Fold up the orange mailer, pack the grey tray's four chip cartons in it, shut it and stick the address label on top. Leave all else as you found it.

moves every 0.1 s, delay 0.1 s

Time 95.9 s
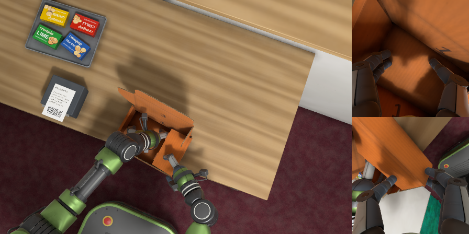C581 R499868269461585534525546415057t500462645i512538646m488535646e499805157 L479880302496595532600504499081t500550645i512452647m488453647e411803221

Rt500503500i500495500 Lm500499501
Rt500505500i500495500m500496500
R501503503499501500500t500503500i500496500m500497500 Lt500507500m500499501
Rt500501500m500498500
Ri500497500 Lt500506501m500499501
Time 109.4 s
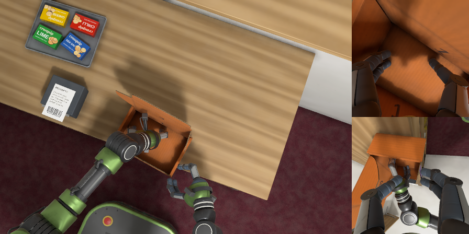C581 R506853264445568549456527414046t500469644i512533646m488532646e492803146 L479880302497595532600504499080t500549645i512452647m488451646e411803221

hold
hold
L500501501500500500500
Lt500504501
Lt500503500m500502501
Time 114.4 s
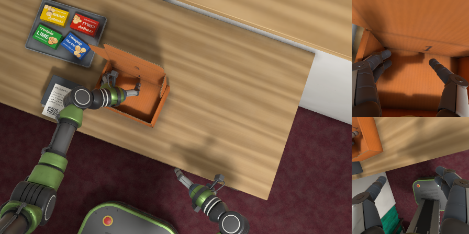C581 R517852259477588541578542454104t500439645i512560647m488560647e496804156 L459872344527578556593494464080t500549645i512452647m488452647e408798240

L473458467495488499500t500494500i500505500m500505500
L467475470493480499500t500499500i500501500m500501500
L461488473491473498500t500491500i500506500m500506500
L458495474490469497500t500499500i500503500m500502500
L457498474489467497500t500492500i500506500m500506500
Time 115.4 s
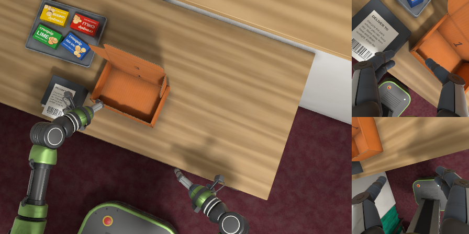C581 R517852258477588541578542454104t500439645i512560647m488560647e496804156 L428856319498590544594487531065t500541645i512460647m488459647e399805204

L456499475490467498500
L456500475489467498500
L456500475489467498500
L455500475489467498500
L458499477490469498500
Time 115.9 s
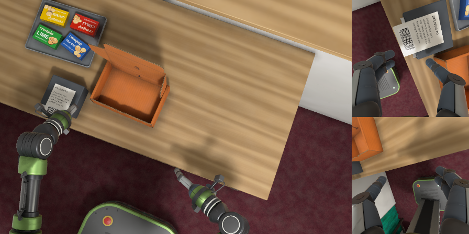C581 R517852259477588541578542454104t500439645i512560647m488560647e496804156 L409856309485596524569493572065t500542645i512459647m488459647e398804196

L470499483493478499500
L484499490496488500500
hold
hold
hold
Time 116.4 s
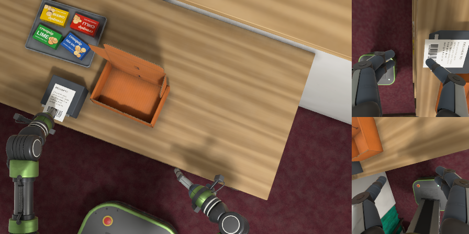C581 R517852259477588541578542454104t500439645i512560647m488560647e496805156 L397856302482598510544499590065t500542645i512459647m488459647e399804195

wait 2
R499499498
R499499497 L500499498
hold
R499499498
hold
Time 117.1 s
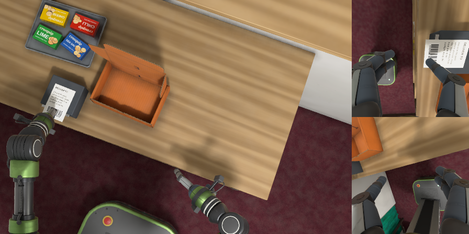C581 R517852258477588541578542454104t500439645i512560647m488560647e496804156 L397856302481598510544500590065t500542645i512459647m488459647e399804194

hold
hold
B501501499
B506508495
B514518488
L499501501 B523530481
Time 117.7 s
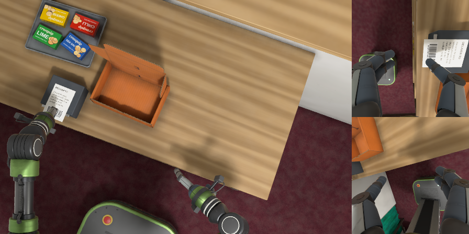C581 R517851259477588542578542453104t500439645i512560647m488560647e495804156 L398855304481598510545499589065t500542645i512459647m488459647e398804196

B530539475
B536546471
B539549469
B539549469
B537545470
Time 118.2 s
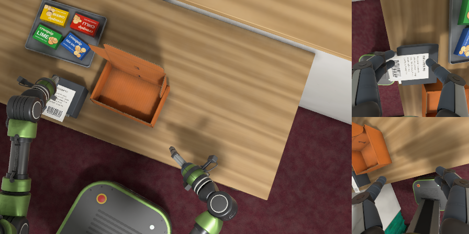C581 R512851277481588543573542446104t500439645i512560647m488560647e482804174 L398856333483598511554500584065t500542645i512459647m488459647e389804222

B532539473
B525531479
B517522486
B508511493
hold
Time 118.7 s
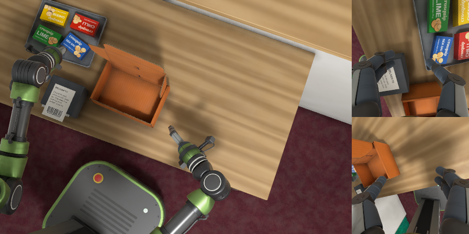C581 R511852291485588544568542440104t500439645i512560647m488560647e471804193 L401857356483598512560500580065t500542645i512459647m488459647e383804248

hold
hold
hold
hold
hold
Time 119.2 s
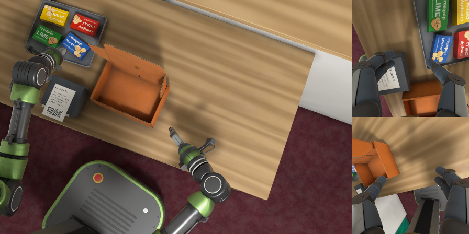C581 R511851289485588545568542440104t500439645i512560647m488560647e471804193 L402856355483598513560500580065t500542645i512459647m488459647e383804249

hold
hold
hold
hold
hold
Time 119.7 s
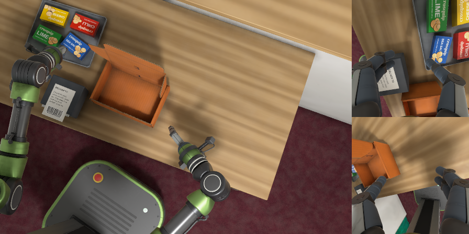C581 R511851290485588545568542440104t500439645i512560647m488560647e471804193 L402856355483598513560500580065t500542645i512459647m488459647e383804249

hold
L511502523
L523503545
L533504565
L533504566
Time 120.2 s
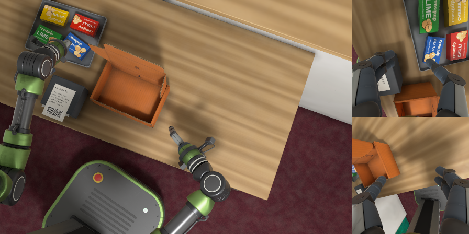C581 R511851290485588545568542440104t500439645i512560647m488560647e471804193 L406857364483598513560500580066t500542645i512459647m488459647e384805256

L524503547
L512500524
hold
hold
hold
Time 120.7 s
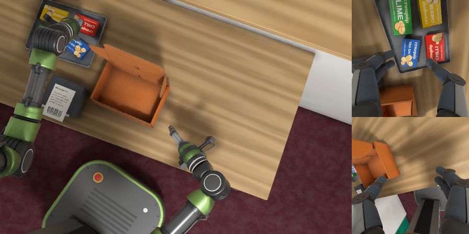C581 R511852290485588544568542440104t500439645i512560647m488560647e471804193 L414858379483598513560500580066t500542645i512459647m488459647e389804274

hold
L500519500
L501537500
L500548499
L500544499500500500500
